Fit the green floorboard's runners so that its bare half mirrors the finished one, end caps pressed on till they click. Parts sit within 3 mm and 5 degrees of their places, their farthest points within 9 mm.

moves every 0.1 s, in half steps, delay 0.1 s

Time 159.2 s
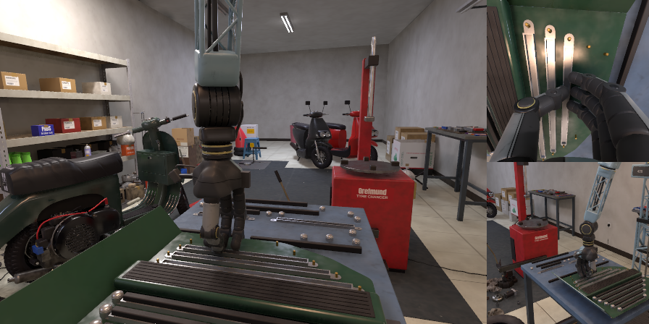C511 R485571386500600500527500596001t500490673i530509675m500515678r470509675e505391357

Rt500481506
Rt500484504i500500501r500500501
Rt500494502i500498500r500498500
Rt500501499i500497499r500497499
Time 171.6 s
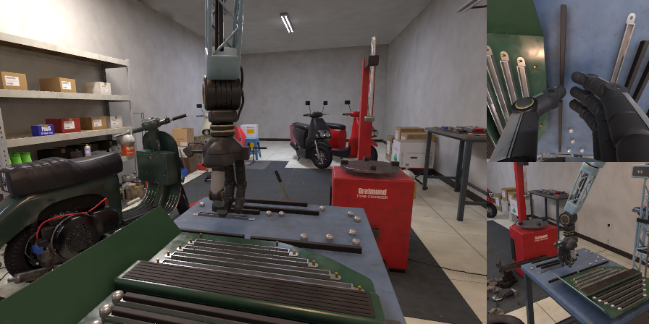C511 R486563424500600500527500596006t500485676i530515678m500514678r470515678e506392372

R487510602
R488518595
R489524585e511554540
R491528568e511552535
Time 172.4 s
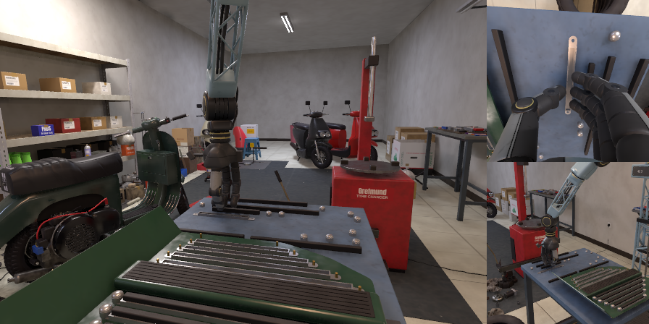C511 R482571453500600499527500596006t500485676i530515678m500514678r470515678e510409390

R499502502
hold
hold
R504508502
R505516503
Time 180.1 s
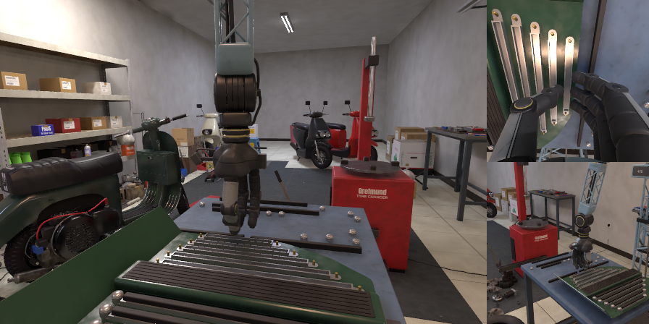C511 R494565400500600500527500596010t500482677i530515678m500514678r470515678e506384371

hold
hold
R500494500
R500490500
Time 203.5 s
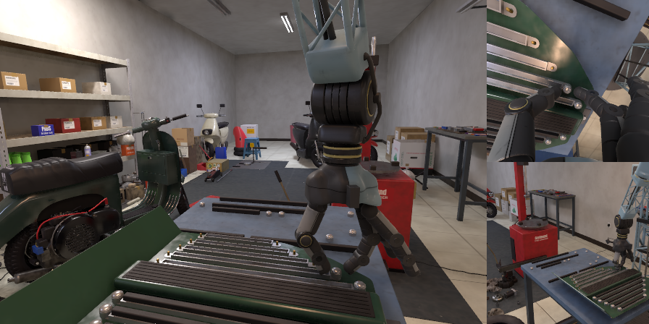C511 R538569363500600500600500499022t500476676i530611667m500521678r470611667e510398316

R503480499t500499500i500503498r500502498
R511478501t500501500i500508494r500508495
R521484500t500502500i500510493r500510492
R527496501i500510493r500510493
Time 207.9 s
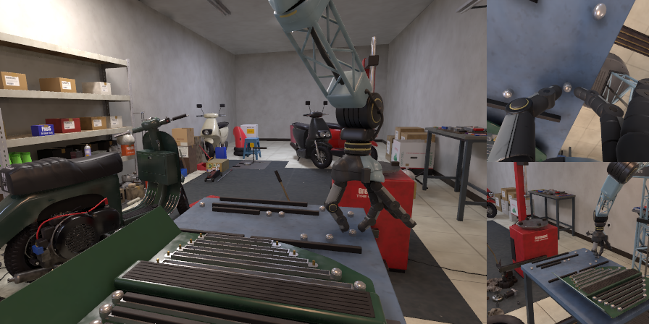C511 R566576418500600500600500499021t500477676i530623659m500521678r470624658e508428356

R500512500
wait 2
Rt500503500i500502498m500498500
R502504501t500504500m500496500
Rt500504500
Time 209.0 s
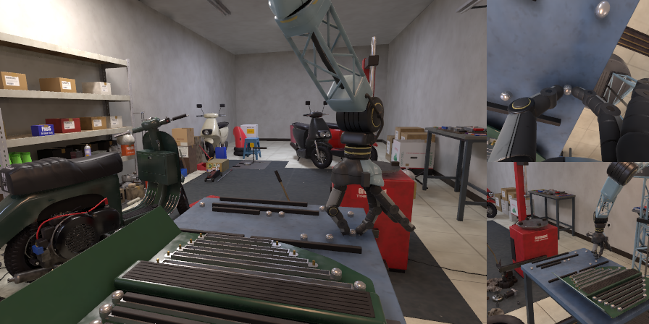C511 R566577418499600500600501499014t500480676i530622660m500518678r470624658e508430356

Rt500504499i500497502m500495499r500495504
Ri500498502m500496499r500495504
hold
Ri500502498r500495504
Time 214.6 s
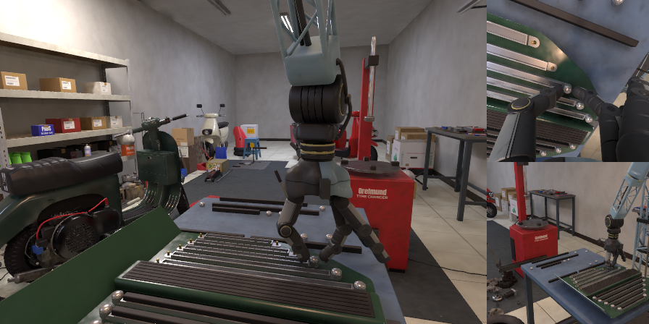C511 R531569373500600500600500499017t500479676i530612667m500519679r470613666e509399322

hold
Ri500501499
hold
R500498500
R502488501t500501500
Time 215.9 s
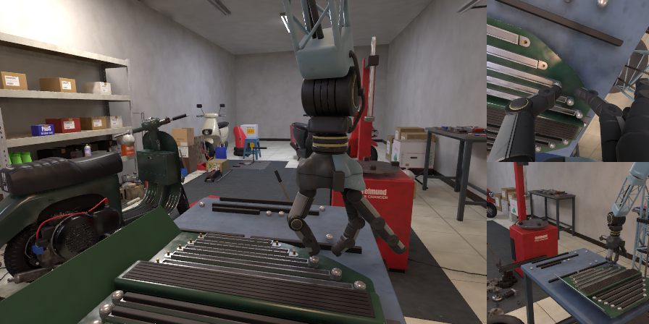C511 R536567373500600500600500499021t500477676i530622659m500521678r470620661e509399320

R504530500
hold
R507528499
Rt500498503i500502498
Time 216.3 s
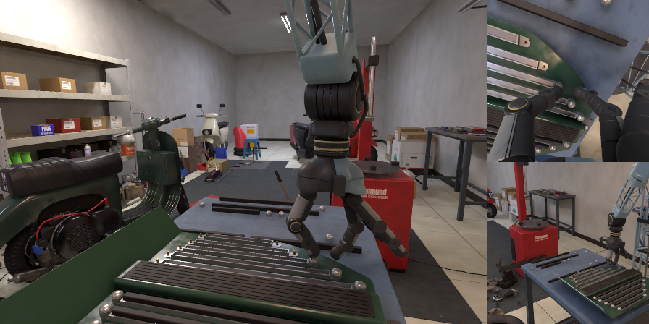C511 R535568373497600500600503499019t500478674i530623658m500521678r470624658e510401318

Rt500497504
hold
R507524499t500496505
R504516500501500494500
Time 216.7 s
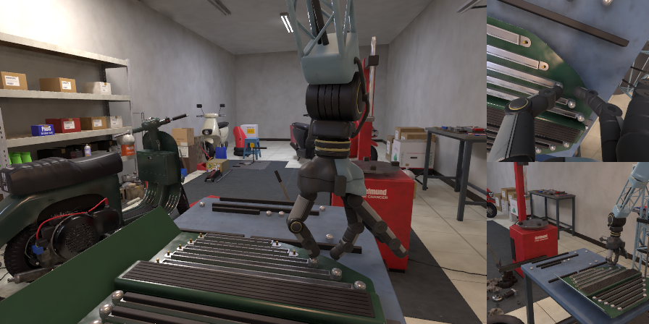C511 R535568373496600500600504499019t500479674i530623659m500521678r470624657e510402318

R504506500500500496500t500495505
R502498501499500497500e500498500
R500490504t500495503e499492506
R505484516e493486512
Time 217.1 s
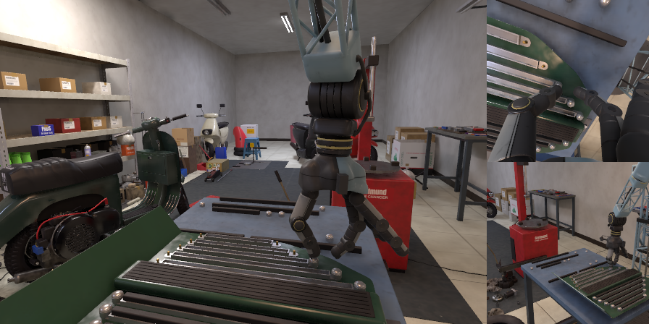C511 R536567373496600500600504499021t500476678i530623659m500521678r470624657e510402316

R515482531t500500499e492490523
R529488552t500502497e489508537
R539498568499500497500e485520549
R544508575500500496500t500502498
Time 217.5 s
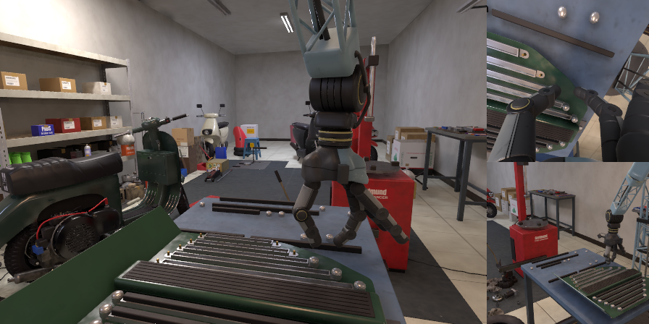C511 R540565381497600500600503499022t500475677i530623659m500521678r470624657e509401320

R542520574
R538528561
R527526546501500498500
R518522530
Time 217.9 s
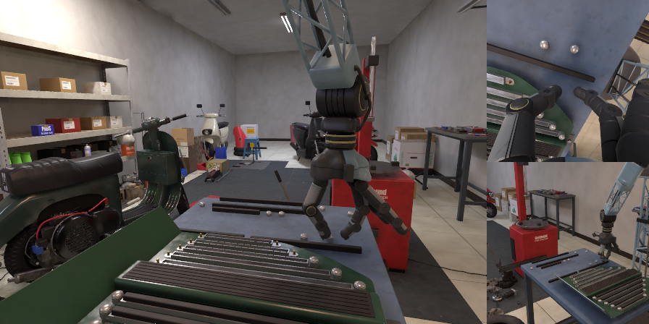C511 R547568394499600500600501499021t500477676i530623659m500521678r470624657e507409332

R512516520
hold
hold
R500500500
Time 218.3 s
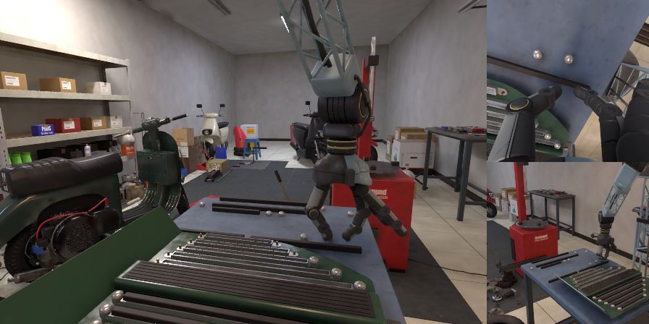C511 R549571398500600500600500499021t500477676i530623659m500521678r470624657e507414336

hold
hold
R501502507
R501502519e499508511
R501504537e498512526
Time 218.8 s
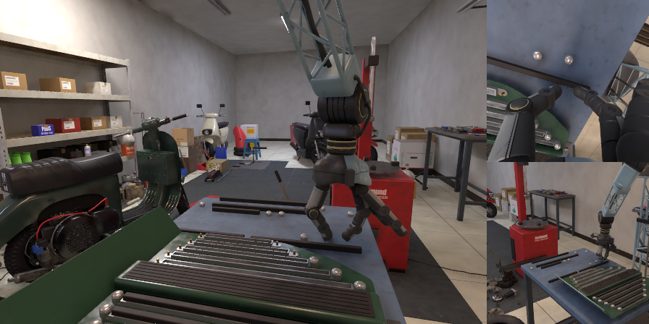C511 R549571398500600500600500499021t500477676i530623659m500521678r470624657e507414336

R500506555e496514546
R500506559e497514553
R501510550e499516545
R500514534e501518528
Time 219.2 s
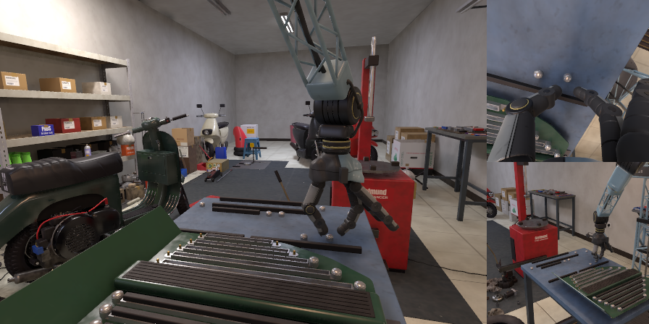C511 R550572408500600500600500499021t500477676i530623659m500521678r470624657e506417344

R500522516e503522520
R502524505e503522506
R499522502e504520502
R500514500e503514499
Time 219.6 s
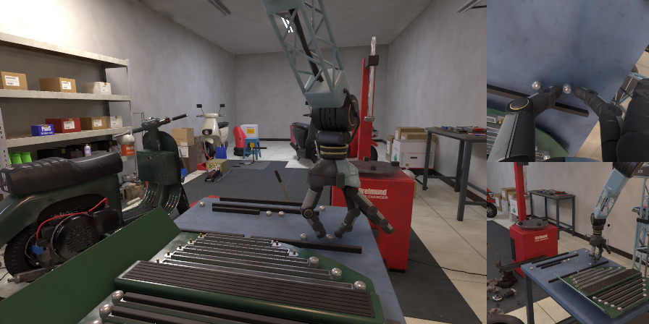C511 R550577412500600500600500499021t500477676i530623659m500521678r470624657e506421348

Re501506498
hold
R500504500m500501500
hold
Rt500502500i500502498m500498500
R500502500t500505500m500495500
R500500500
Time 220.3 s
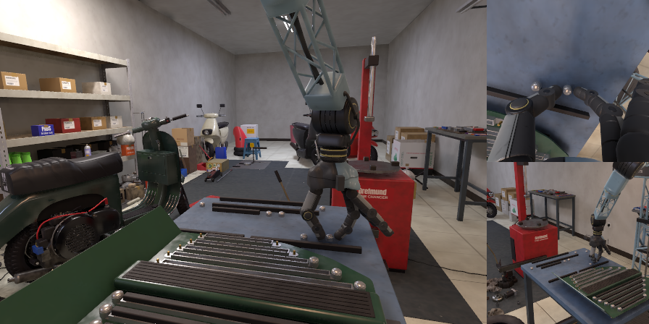C511 R550577412499600500600501499020t500477676i530623659m500521678r470624657e507422348

Rt500505500m500495500
Rt500501500m500499500
Rt500502499i500501499m500495498r500497502
Ri500498501r500495504
Rt500504499i500497502m500494498r500493506
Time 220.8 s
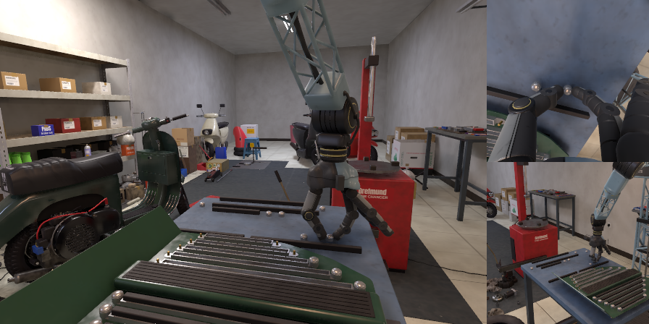C511 R549577412500600500600500499014t500480676i530622660m500517678r470624658e507422348

Ri500498502r500493505
Rr500492506
Ri500502498
Rr500496503
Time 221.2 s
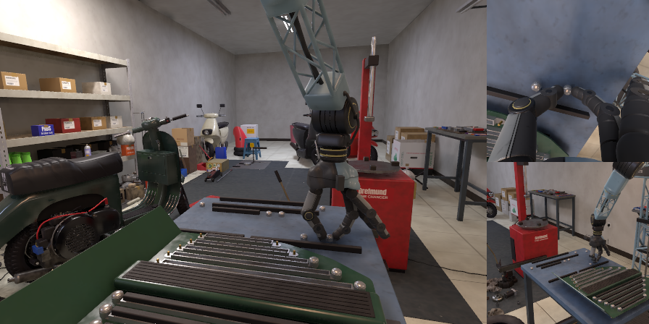C511 R549577412500600500600500499013t500480676i530615665m500516678r470615664e507422348

R502494501
R502484501
R498466499
R495446497e494454490
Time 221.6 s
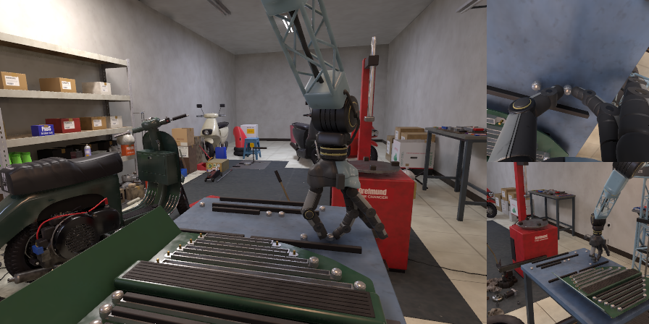C511 R550576412500600500600500499013t500481676i530612668m500516678r470611667e506421348

R486438488e492438480
R477440474e496438469
R458456455
R439474436
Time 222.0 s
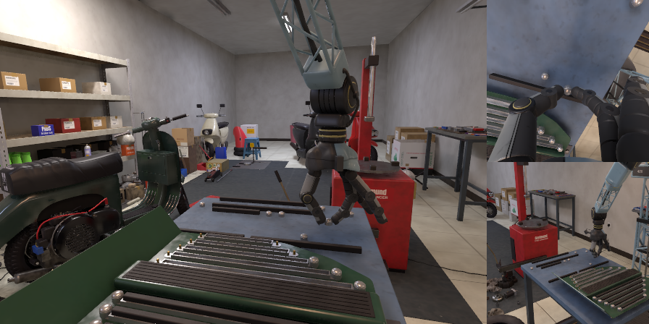C511 R547565409500600500600500499013t500481676i530612668m500517678r470611667e505410344

R426492422
R423498418e508452447
R429500424e507456456
R440500434e507466465
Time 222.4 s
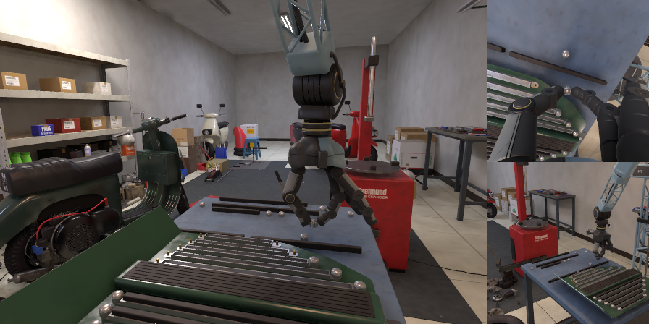C511 R534562395500600500600500499013t500481676i530611668m500517678r470611667e506399334

R453498452e504468480
R468502467e503484490
R483500482e502492496
R491498491e501494498
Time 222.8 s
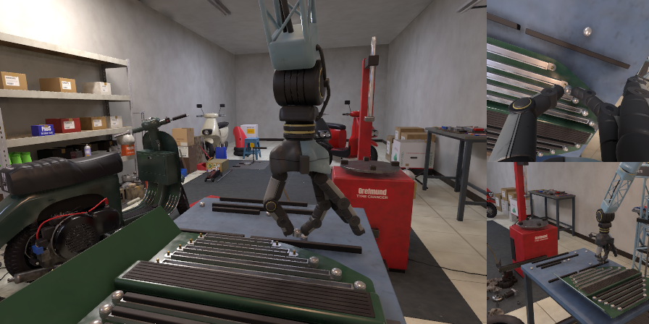C511 R524562385500600500600500499013t500481676i530611668m500517678r470611667e507393329

hold
hold
R501500503
R501504503
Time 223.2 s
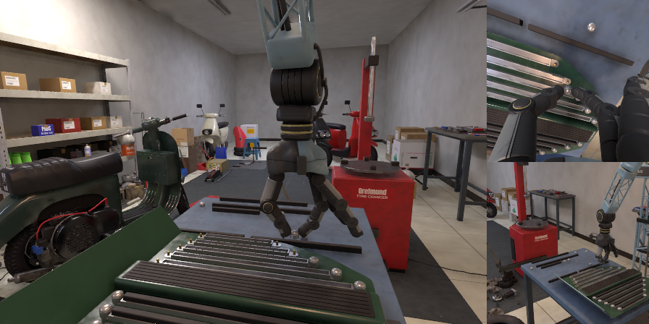C511 R523562384500600500600500499013t500481676i530611668m500517678r470611667e507392329

R502514501
R500526500
R500532500
R500530500e499530497
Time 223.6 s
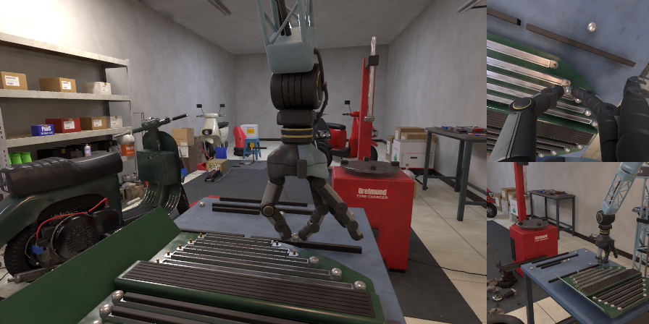C511 R523564384500600500600500499013t500481676i530611668m500517678r470611667e507394329

R503522499e500524496
R500514500e501518498
Re498510499
R500502500
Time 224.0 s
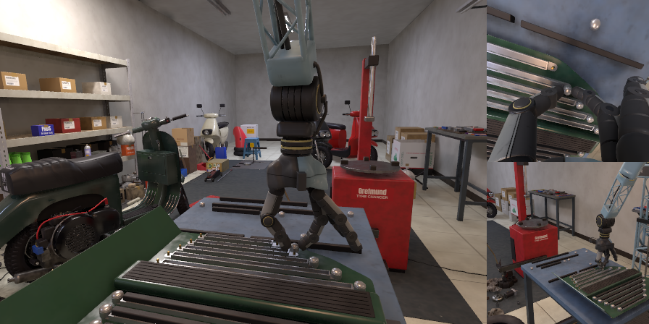C511 R523569384500600500600500499013t500481676i530611668m500516678r470611667e507399329

hold
hold
hold
hold
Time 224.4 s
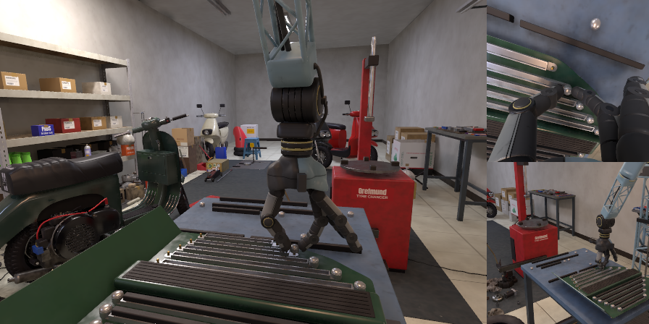C511 R523569384500600500600500499013t500481676i530611668m500517678r470611667e507400329

Rt500503499i500504497m500497499
Rt500501500i500501499m500499500
Rt500499500i500501500m500501500
hold
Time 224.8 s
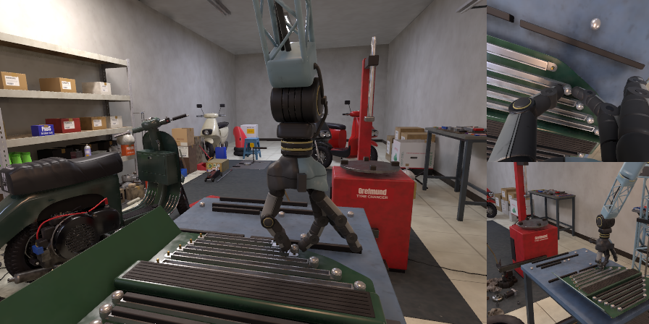C511 R523569384500600500600500499013t500481676i530610669m500517679r470611667e507400329

Rt500498500m500501500
Rt500498500i500501500
Rt500496500m500503500
Rt500495500
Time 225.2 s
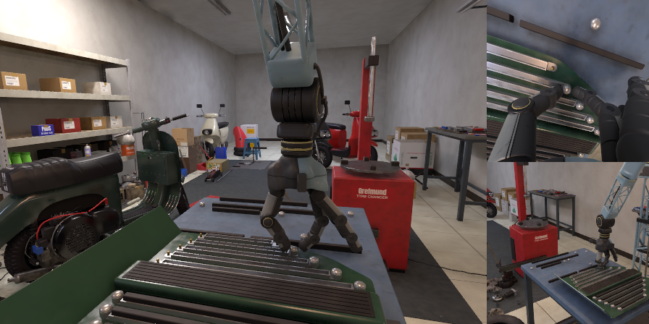C511 R523569384500600500600500499016t500479676i530612667m500518679r470611667e507400329

hold
hold
Rt500498500i500501499
hold
R500498500
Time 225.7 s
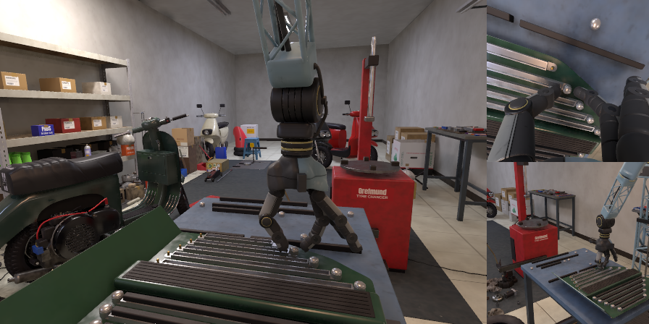C511 R523569384500600500600500499023t500475676i530610669m500521679r470611667e507400329

R500488500
R504478502t500501500i500508495r500504497
R513478500t500502500i500511492r500508494
R522486501i500508494r500510492
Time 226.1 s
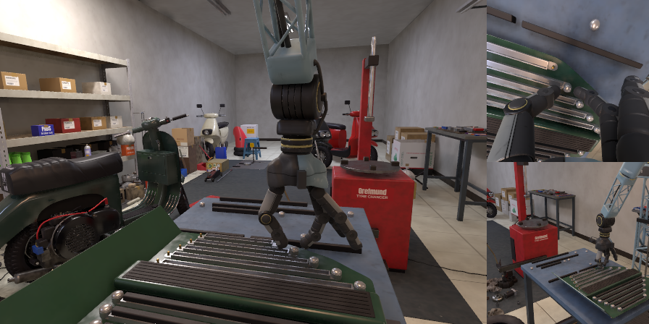C511 R523567384500600500600500499023t500474676i530608670m500521679r470612667e507398329

R528496499t500502500i500509493r500509493
R527504501i500507493r500507495
R516518500i500507494
R506526501i500505496e501530498
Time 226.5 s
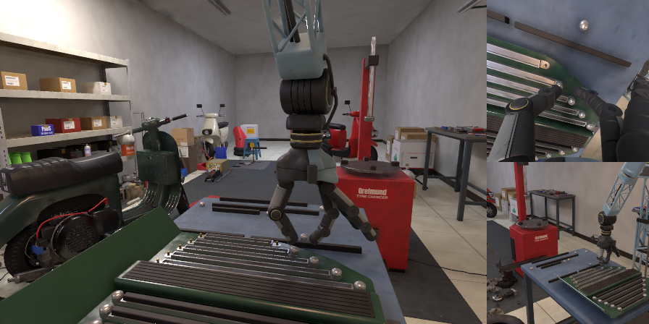C511 R528566384500600500600500499021t500476676i530620661m500521679r470623659e507398327

R502528501e501530498
R503530499e500526500
Re500524504
Rt500497502
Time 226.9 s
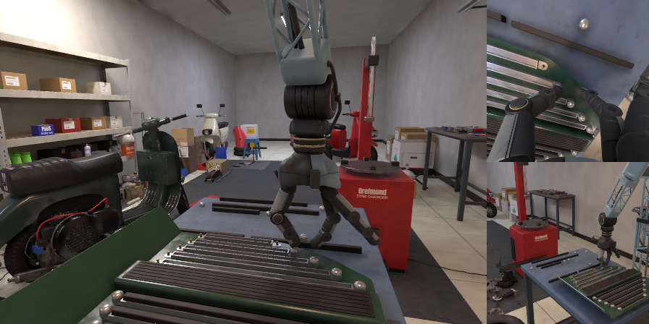C511 R528568384498600500600502499019t500479674i530624658m500521679r470624657e508402326

Rt500496503i500502498
R507526499
Rt500495504
R506518501t500494505
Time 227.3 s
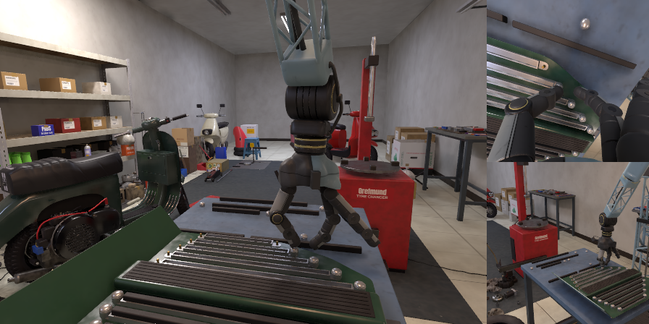C511 R528568384496600500600504499018t500480673i530623659m500521679r470624657e508402325

R504506500500500496500
R502496501499500497500t500494505
R501486503500500500500t500494504
R509478514t500494503
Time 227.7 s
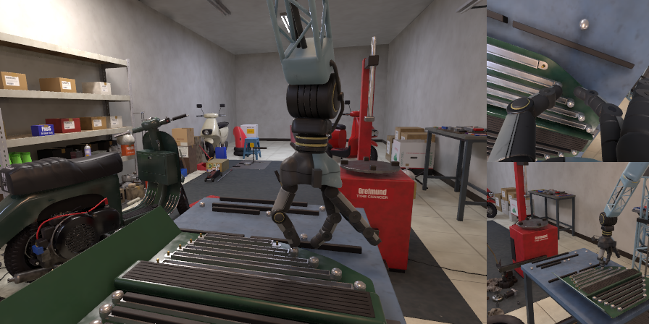C511 R528567384496600500600504499022t500476677i530623659m500521679r470624657e508402325

R524474527t500501499e497490510
R544480549t500503497e493504526
R564488568499500497500r500500499e493530539
R572496581t500502498
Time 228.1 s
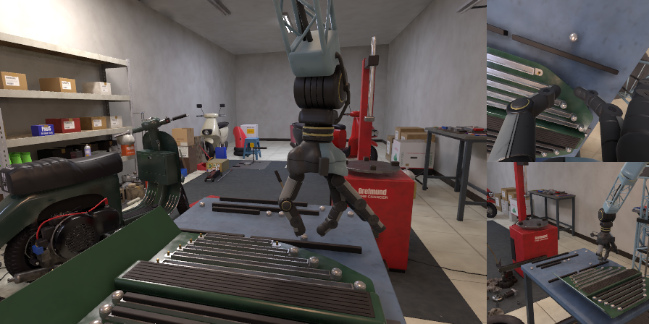C511 R534563391496600500600504499022t500475677i530623659m500521679r470624657e507401327

R579502585499500497500r500501499
R579500585501500498500
R581500586e496552571
R579500585501502498500e500554572
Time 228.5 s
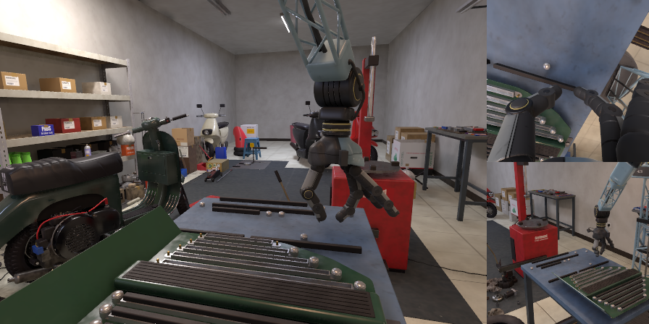C511 R550563407498600500600502499021t500477676i530623659m500521679r470625656e506409339

R579502585e503554576
R578508584499500497500e505554580
R575518581e512562584
R564528570501500498500e515560574
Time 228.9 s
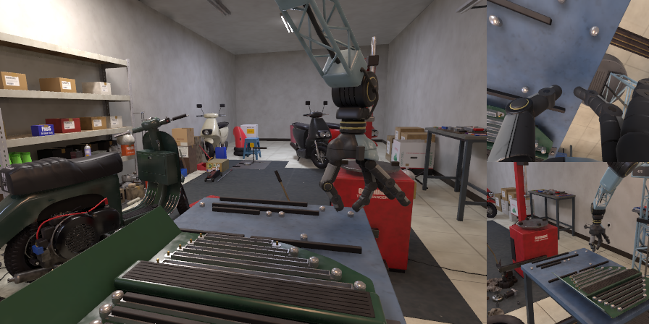C511 R565564424499600500600501499021t500477676i530623659m500521679r470625657e506420355

R551534557e516556559
R536532539e516546542
R525524525e513534527
R513514514e507518513
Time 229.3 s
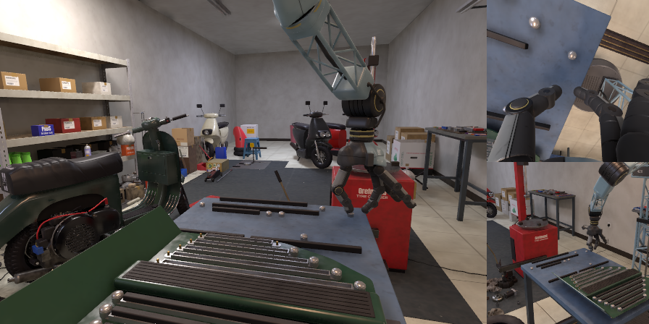C511 R575570435500600500600500499021t500477676i530623659m500521679r470625657e509431368

Re503508504
hold
hold
R500500500
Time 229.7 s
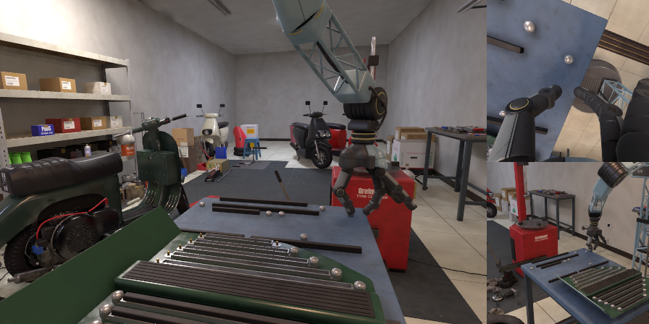C511 R576571436500600500600500499021t500477676i530623659m500521679r470625657e510434370

R501500503
R500502513
R499502527
R501504546e507508533
R501506557e510510541
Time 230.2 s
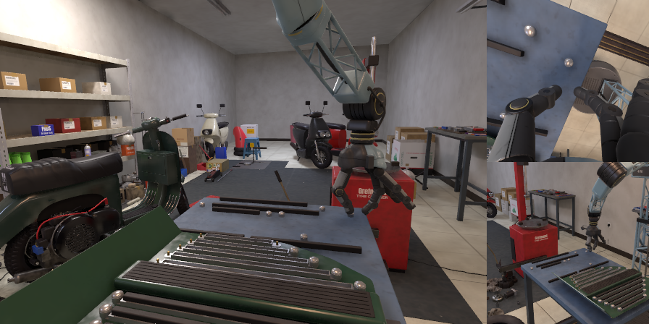C511 R576571438500600500600500499021t500477676i530623659m500521679r470625657e511434372

R502508556e511512542
R500510543e510510532
R501518523e508516518
R500524509e507516508
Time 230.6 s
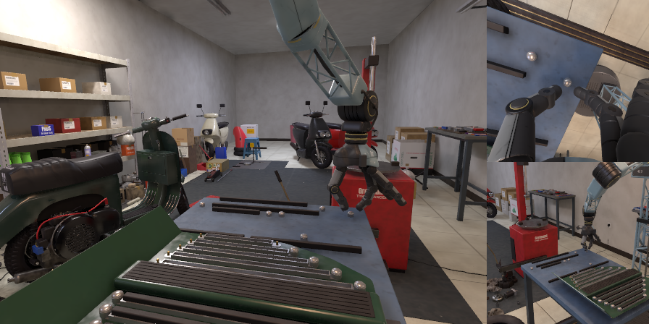C511 R576573449500600500600500499021t500477676i530623659m500521679r470625657e513436380

R502524501e506518501
R500518500e504512500
R500512500e503510499
hold
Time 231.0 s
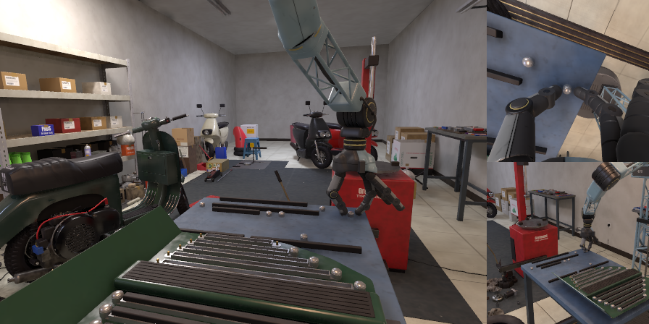C511 R576577450500600500600500499021t500477676i530623659m500521679r470625657e514439381

hold
hold
R500502500t500502500i500502498m500497500
R500500500t500505500m500495500
hold
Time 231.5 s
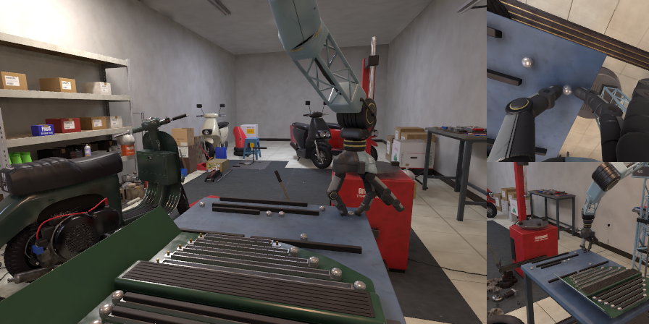C511 R576577450500600500600500499020t500477676i530622659m500520678r470625657e514439381

Rt500505500m500494500
Rt500501500m500498499
Rt500502499i500500499m500495498r500496504
Ri500498501r500493506
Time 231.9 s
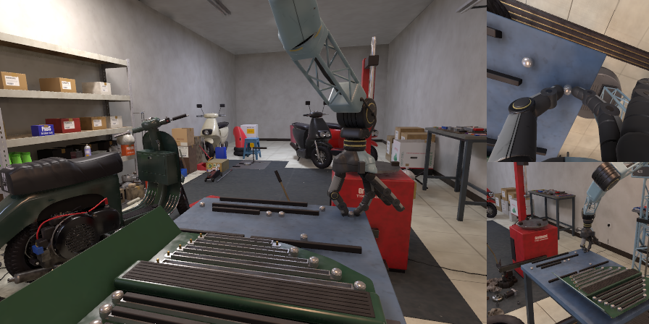C511 R576577450500600500600500499014t500480676i530622660m500517679r470625657e514439381

R500500500t500504499i500497502m500494498r500493506
Ri500499501
Rr500495504
hold
